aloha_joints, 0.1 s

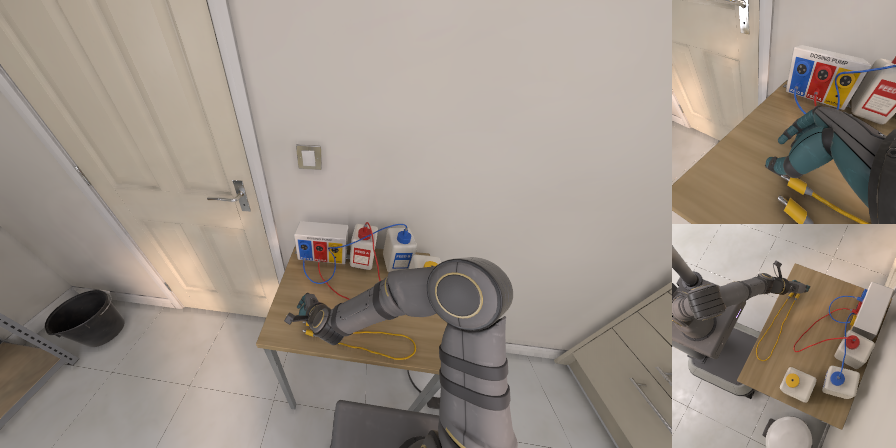R joints 6 37 53 130 39 -34 -5, 381 336 55, 0 57 -82, 100 0 0, 14, tips 12 21 104, 13 58 105, 5 37 63. Torso joints 515. Base. Camera 25 172 699, 78 10 -62, 13 -99 0
[0.098, 0.639, 0.928, 2.268, 0.686, -0.601, -0.081, 0.17, 0.012, 0.021, 0.104, 0.013, 0.058, 0.105, 0.005, 0.037, 0.063, 0.515, 0.000, 0.000, 0.000]

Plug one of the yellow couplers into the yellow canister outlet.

[0.088, 0.643, 0.924, 2.263, 0.692, -0.604, -0.086, 0.17, 0.012, 0.021, 0.104, 0.013, 0.058, 0.105, 0.005, 0.037, 0.062, 0.515, -0.005, -0.048, 0.000]
